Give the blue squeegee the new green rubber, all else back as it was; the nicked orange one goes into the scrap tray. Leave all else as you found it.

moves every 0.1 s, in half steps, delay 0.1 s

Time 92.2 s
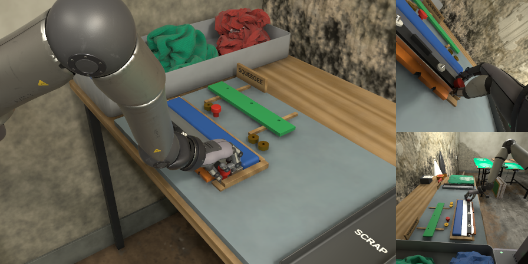C534 R510628409526595518579468552022t513524607i521559608m506560605r492534556e473531351

R502522504483498520500i499484498
Rt500516496i498486496m499496499
Rt503531488i496479492m499489496r500500498
Rt506543477i494472487m499483492
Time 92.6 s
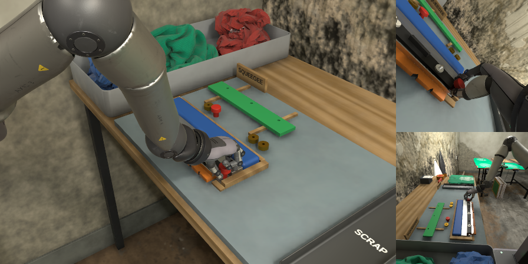C534 R511627409520597514581476554020t512525606i521556608m505558605r492534555e472527355

R499526501493500507500t507545473i494469486m499484493r500500497
hold
Rt508542474r500500498
Rr500500498
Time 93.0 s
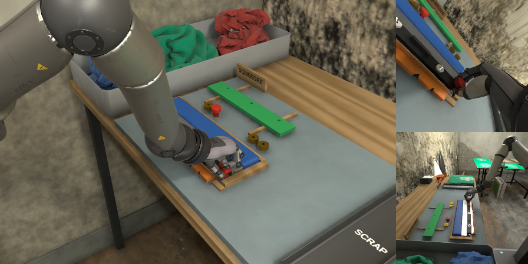C534 R510627409519597514581476553012t510529605i522554607m504554603r492534553e471527355

hold
Ri493473488r500500498
hold
Rt509537479i493475490m501487494r500500498
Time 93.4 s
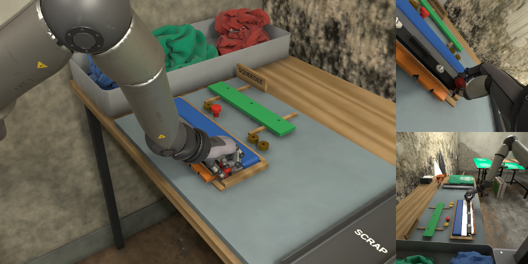C534 R510627409519597513581477553011t508530604i522553607m503554604r492534550e471526355

R500524503t504518494i497488497m501494498r500500499
R500520503t500499500i499500500m499500500r500500501
R499514501t500498500i499502500m499501500
R500510500t501498500i499504500m499502500
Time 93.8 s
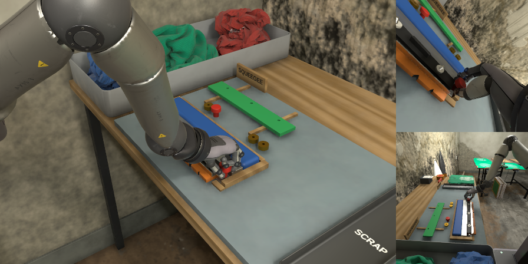C534 R510627409519597513581477554014t507527605i523553607m504555604r492534550e471526356

R500502500490500513500t501498500i500506500m500504500
R501494501484500523500t503490499i499512499m500511500r500500502
R504488504479500527500t504486499i499514499m501512501r500500503
R504486504481500526500t504496500i498506499m502502501r500500505
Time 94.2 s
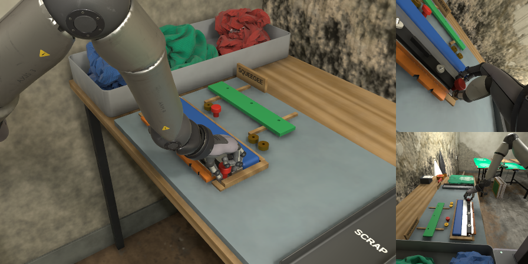C534 R510627409511599508583487555027t509522604i522560606m503562604r492534551e470523358

R502486504486500520500t503506500i498494500
R499490501t502507500i499495500r500500502
Rt501506500i500495500m500495500
Rt500499500i500494500m500495500
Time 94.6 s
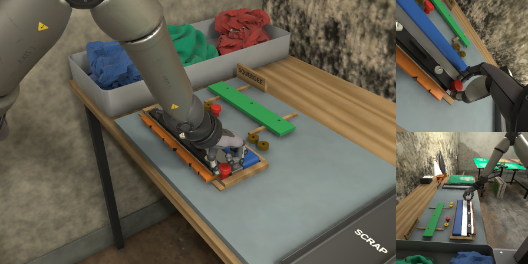C534 R510625409500600500583500555027t512522604i520560606m505562605r492534556e467518367

R500500503t500499500m500495500
Ri500494500m500495500
R499500501i500499500m500495500
Rm500495500
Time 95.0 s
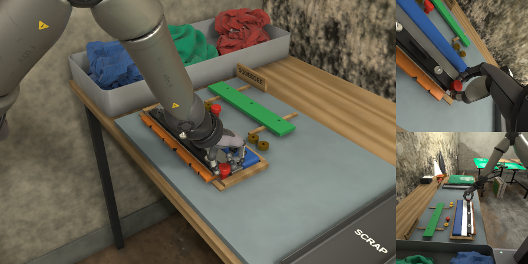C534 R511625409500600500583500555023t512520605i520555606m505556605r492534556e467517367

Rm500495500
Rt501504499i499496499m500499499
R497496500t501510498i499493498m500497498r500500498
R497490500t501515496i499491497m500495497
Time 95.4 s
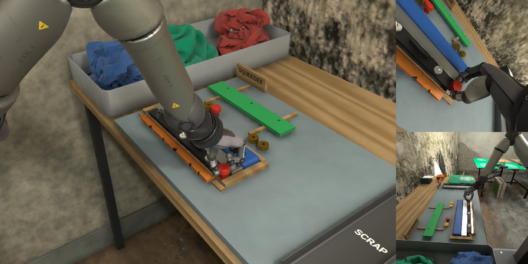C534 R511625409500600500583500555021t513520605i520555606m505553605r492534555e467517367

R497482500t501512497i499493498m500496498r500500497
R499476501t501510498i499494499m500497499
R499474501r500500498
R499472501r500500498
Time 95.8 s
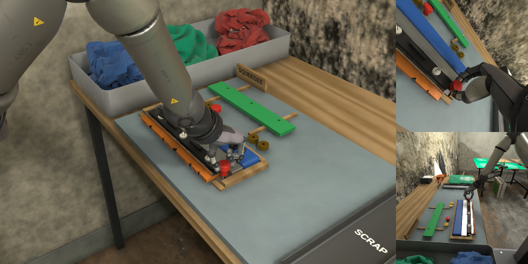C534 R510623409500600500583500555020t512521604i520554606m505553605r492534552e465516367

R497478500r500500498
hold
Rr500500498
R499498501
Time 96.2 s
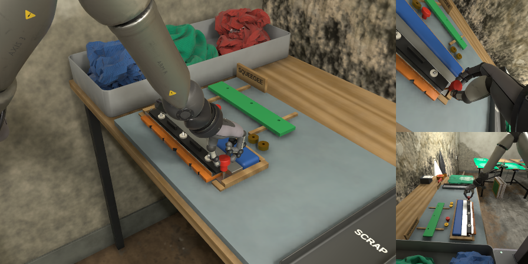C534 R510620409500600500583500555020t512521604i520554606m505553605r492534550e463513367

hold
Ri499494498r500501498
R502496504
R510490510500504500500
R523486516500508500500
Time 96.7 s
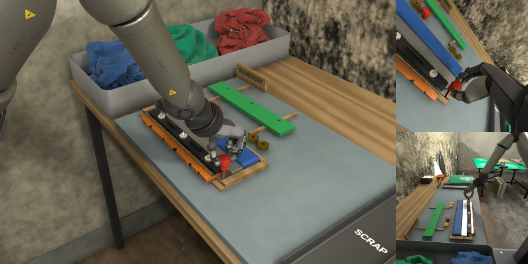C534 R511619409500600500583500555020t512521604i520554606m505553605r492535548e463513368

R544486529500516500500r500501499
R563490541500522500500
R580494552499528499500
R588498559499532499500
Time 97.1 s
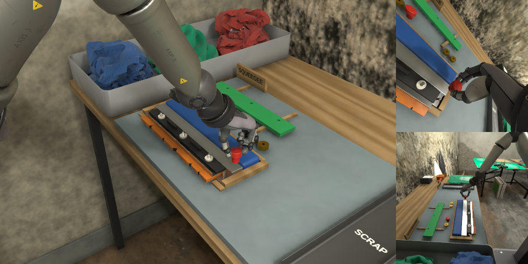C534 R518618413500600500588500548020t512521604i520554606m505553605r492536547e463513375

R593500562500532497500
R590504562501532499500t501511497m500496498
R576520553501526499500t501510498m500496499
R556536543501520499500t501511497
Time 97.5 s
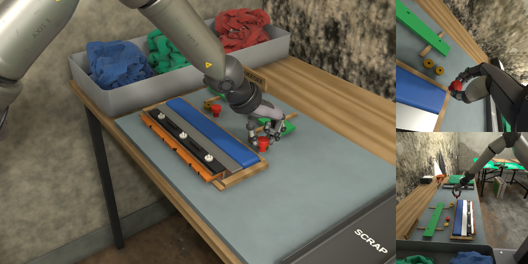C534 R534618423500600500595500531020t512522604i520554606m505553605r492536547e463519394

R533546526t501512497i499493498
R516546512t501510498i499494499
R504534504i499494498
R499522501t501506499i499496499m500497499
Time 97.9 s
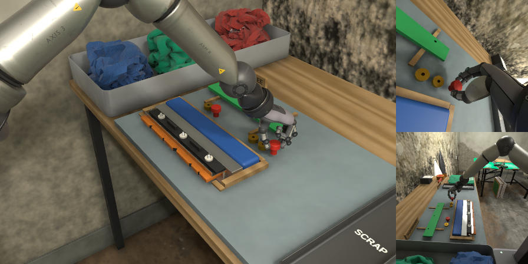C534 R540625427500600500597500524020t512522604i520554606m505554605r492536547e466529404

R497508500t500502500i500499500m500499500
R497500500t500499500i500501500m500501500
Rt500498500i500503500m500503500
Rt500497500i500504500m500504500
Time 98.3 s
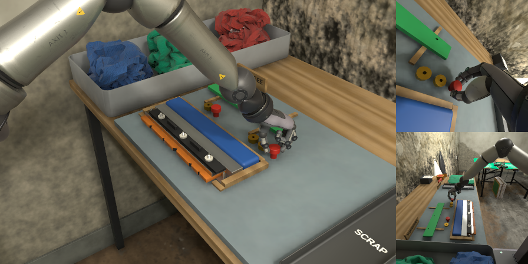C534 R540627427500600500597500524022t512520605i520555606m505554605r492536547e467531404

Rt500495500i500507500m500507500r500500501
R497496500t501495500i500508500m500508500r500499504
R497488500500502500500r500499505
R497478500
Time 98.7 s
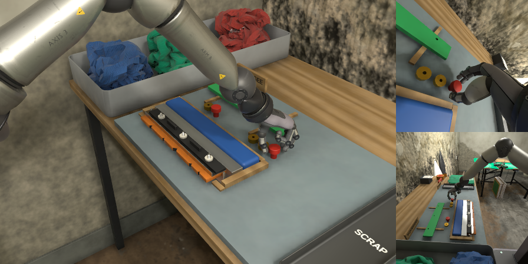C534 R540627427500600500597500524034t512515605i520563606m505562605r492535549e467531404

R497470500r500499505
R497468500
R497468500
R499472501
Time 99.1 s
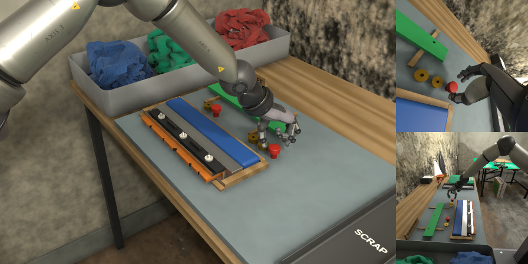C534 R539623427500600500597500524038t512514605i520565606m505564605r492534554e465529405

Rr500500501
hold
hold
R497496500
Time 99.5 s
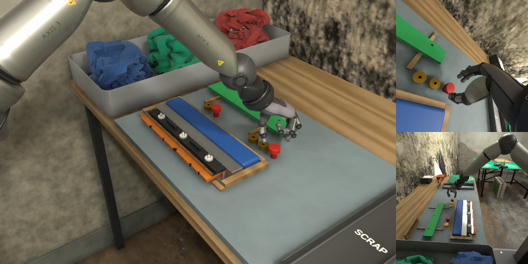C534 R540620427500600500597500523038t512514605i520565606m505564605r492534555e464527405

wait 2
Rt500499500i499502500m500499499
Rt500493501i498509501m499488493
Rt500484501i495517500m499476478
Rt500479499i495521498m500477467
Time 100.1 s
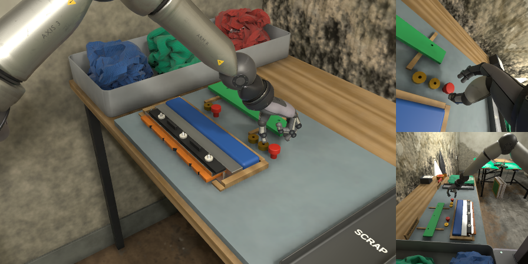C534 R539620427500600500597500523039t512513605i519567606m505561604r492534555e464527405

Rt500482498i494516497m501485466
Ri497508498m501494481
Rm500499491
Rm500500496
